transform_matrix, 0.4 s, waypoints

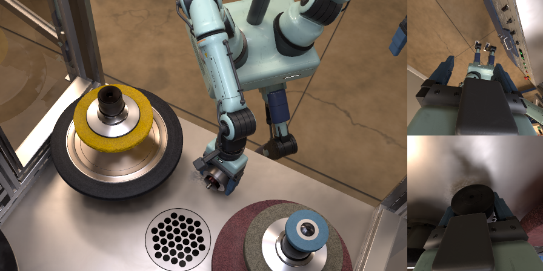R 366 -305 34, 9 -15 -98, 87 50 0, 74. L 298 173 333, 0 0 -100, 0 -100 0, 94. Camera 851 -573 1160, -47 21 -86, 31 95 6
right matrix: -0.491 0.866 0.092 0.366 0.853 0.499 -0.153 -0.305 -0.178 0.003 -0.984 0.034; gripper: 0.074
left matrix: 1.000 0.000 0.000 0.298 0.000 -1.000 0.000 0.173 0.000 0.000 -1.000 0.333; gripper: 0.094

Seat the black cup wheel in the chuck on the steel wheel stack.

right matrix: -0.166 0.939 0.302 0.355 0.982 0.186 -0.038 -0.316 -0.091 0.291 -0.952 0.142; gripper: 0.064
left matrix: 1.000 0.000 0.000 0.297 0.000 -1.000 0.000 0.173 0.000 0.000 -1.000 0.333
